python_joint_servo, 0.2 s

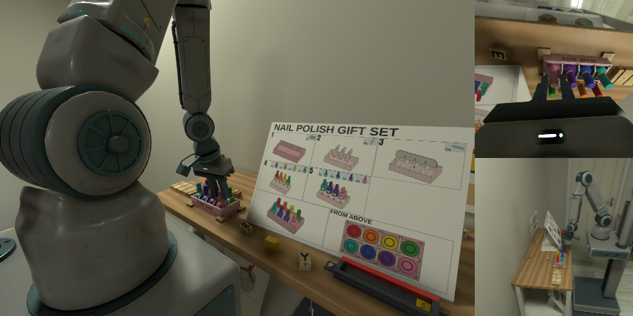R joints -17 29 15 143 -123 14 140, 386 171 70, 29 7 -95, -20 98 1, 24. Torso joints 604. Base. Camera 19 -290 341, 67 69 -27, 71 -70 -6
arm.servo_j([-0.304, 0.500, 0.256, 2.495, -2.142, 0.245, 2.436])
arm.gripper.move(0.024)
torso.move(0.604)
base.move(0.000, 0.000, 0.000)

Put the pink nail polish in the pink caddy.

arm.servo_j([-0.376, 0.458, 0.183, 2.497, -2.052, 0.199, 2.361])
arm.gripper.move(0.030)
